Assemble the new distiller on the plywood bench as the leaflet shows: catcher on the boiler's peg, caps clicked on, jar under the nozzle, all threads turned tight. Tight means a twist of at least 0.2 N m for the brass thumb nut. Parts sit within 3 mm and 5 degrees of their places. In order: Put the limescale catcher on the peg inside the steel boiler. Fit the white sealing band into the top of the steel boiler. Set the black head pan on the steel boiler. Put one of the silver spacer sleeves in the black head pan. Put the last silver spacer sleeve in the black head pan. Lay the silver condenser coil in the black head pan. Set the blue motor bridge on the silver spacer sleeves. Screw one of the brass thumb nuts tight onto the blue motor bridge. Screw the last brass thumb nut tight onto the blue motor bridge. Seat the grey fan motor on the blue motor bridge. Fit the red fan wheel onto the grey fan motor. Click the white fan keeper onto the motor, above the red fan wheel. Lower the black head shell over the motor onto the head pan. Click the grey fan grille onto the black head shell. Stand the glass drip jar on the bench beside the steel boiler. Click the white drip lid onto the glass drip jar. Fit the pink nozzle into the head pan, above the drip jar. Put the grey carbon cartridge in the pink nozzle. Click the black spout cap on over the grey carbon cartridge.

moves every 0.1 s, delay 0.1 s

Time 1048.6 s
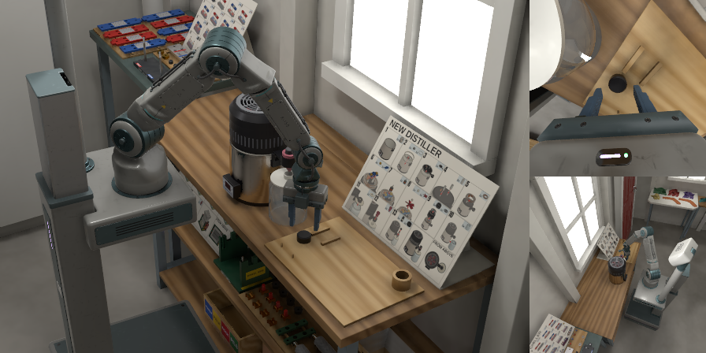C533 R531827694500600500595500470056e479697687

hold
R500511500
R500522500
R500526500
R500521500
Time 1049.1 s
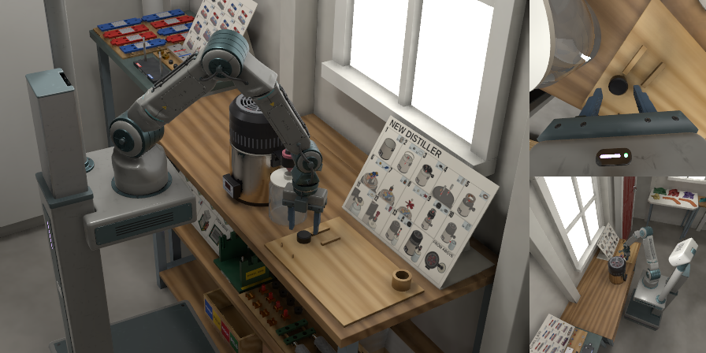C533 R531831694500600500595500470056e482699687

R500512500
hold
hold
hold
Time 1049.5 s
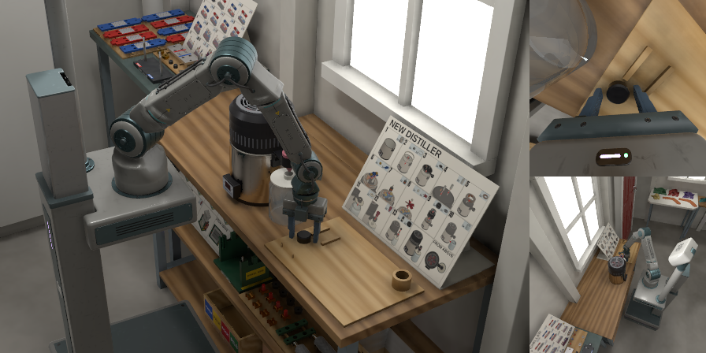C533 R531837694500600500595500470056e486703687

hold
R500500500500500500469
hold
hold
hold
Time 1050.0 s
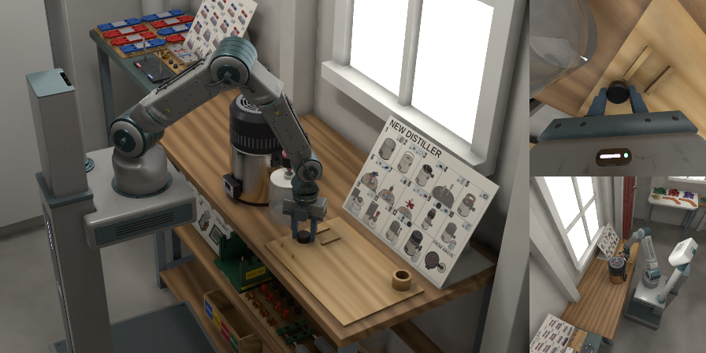C533 R531837694500600500595500470039e486703687

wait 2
R500487501
R499473502500499500500
R497456507499496500500e473475501
R495447512500493500500e466470504
